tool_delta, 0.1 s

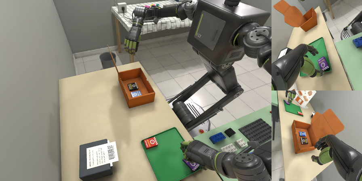R -4 461 764, -5 99 -13, -37 -14 -92, 30, tips 15 24 125, 21 69 125, 4 69 126, -12 70 122, -27 72 109. L 231 577 185, 0 100 0, 59 0 -81, 66, tips 15 -6 124, 23 -87 126, 6 -87 126, -10 -40 66, -21 -39 59. Base. Camera 1415, 0 73 69, 100 -1 0

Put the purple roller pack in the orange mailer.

R500500500500500500499t500500500i500500500r500500500l500500500 L499501503500500500501t500500500i500500500m500500500r500499499l501500500 B500500500
